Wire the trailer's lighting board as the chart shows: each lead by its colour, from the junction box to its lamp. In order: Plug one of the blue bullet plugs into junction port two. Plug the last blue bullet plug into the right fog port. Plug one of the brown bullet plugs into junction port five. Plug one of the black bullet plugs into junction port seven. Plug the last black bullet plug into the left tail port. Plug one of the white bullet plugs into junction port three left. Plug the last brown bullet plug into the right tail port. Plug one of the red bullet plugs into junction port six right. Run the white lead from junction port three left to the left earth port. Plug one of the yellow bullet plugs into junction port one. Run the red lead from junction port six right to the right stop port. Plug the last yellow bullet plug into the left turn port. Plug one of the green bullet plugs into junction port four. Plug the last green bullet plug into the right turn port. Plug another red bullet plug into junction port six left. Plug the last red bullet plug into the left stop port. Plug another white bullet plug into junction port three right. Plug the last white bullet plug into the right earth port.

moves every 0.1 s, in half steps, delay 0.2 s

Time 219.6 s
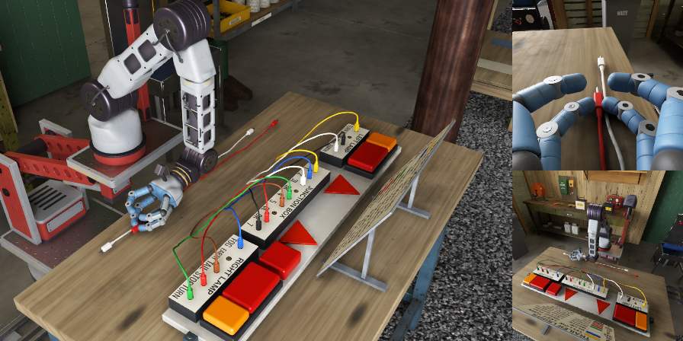C537 R427731506441527424421500561020t518482631i518518631m482512644r482490643e458621557

hold
R507486493499500490500
R516470487499498479500
R517456483502492465500
R520452480505488453500
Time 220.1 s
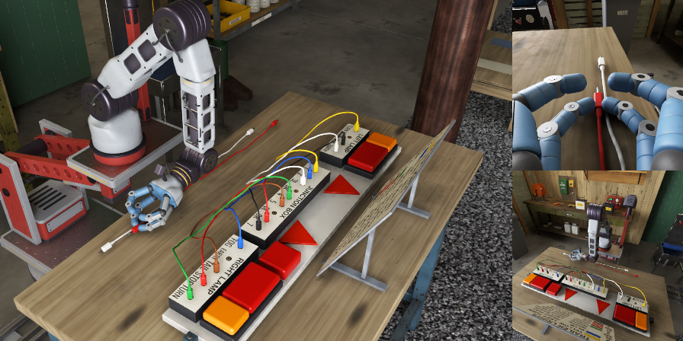C537 R428731505441528424421502561020t518482631i518518631m482512644r482490643e457619558

R524444476505484442500
R533442471508480436500
R543436469510476434500
R555436468513472436500
